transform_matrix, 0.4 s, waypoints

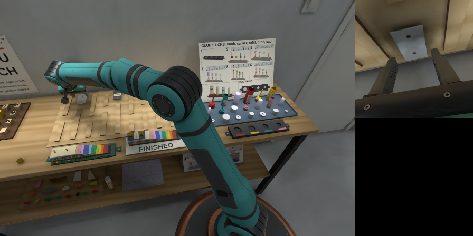R 794 600 825, 50 -4 -86, 8 100 0, 54. Camera -89 344 1448, 67 -21 -71, -27 -96 2
matrix: -0.862 0.079 0.501 0.794 0.068 0.997 -0.040 0.600 -0.503 -0.001 -0.864 0.825; gripper: 0.054

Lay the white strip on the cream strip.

matrix: -0.862 0.078 0.501 0.793 0.067 0.997 -0.040 0.601 -0.503 -0.001 -0.864 0.808
